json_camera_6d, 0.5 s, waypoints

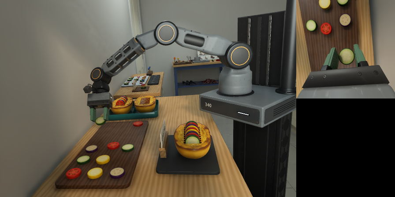R -203 82 915, 3 95 -32, -99 7 10, 44. Base. Camera 1253, -10 -96 -27
{"arm": {"position": [-0.203, 0.082, 0.915], "rotation": [-0.116, -0.310, -0.944, -0.993, 0.069, 0.099], "gripper": 0.044}, "base": [0.000, 0.000, 0.000]}

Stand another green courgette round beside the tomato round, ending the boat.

{"arm": {"position": [-0.175, 0.010, 1.059], "rotation": [-0.073, 0.300, -0.951, -0.993, 0.066, 0.097], "gripper": 0.042}, "base": [0.000, 0.000, 0.000]}
